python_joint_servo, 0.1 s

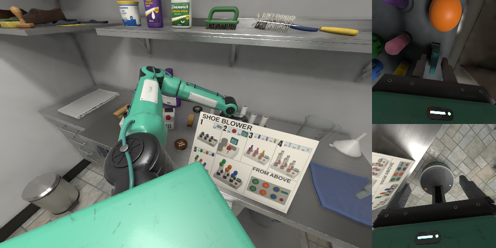R joints 110 25 -92 106 -71 92 -99, 499 -39 288, 0 0 -100, 0 -100 0, 110. L joints 105 76 -122 107 88 -72 -16, 500 473 47, 0 0 -100, -73 -68 0, 33. Torso joints 693. Base. Head 65 40. Camera 91 79 594, 32 69 -65, 91 -42 0
right.servo_j([1.924, 0.440, -1.600, 1.852, -1.232, 1.599, -1.729])
right.gripper.move(0.110)
left.servo_j([1.833, 1.320, -2.137, 1.871, 1.538, -1.256, -0.286])
left.gripper.move(0.033)
torso.move(0.693)
base.move(0.000, 0.000, 0.000)
head.move(1.133, 0.703)

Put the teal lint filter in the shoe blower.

left.servo_j([1.833, 1.318, -2.137, 1.868, 1.540, -1.255, -0.287])
left.gripper.move(0.001)
base.move(0.000, 0.000, -0.001)
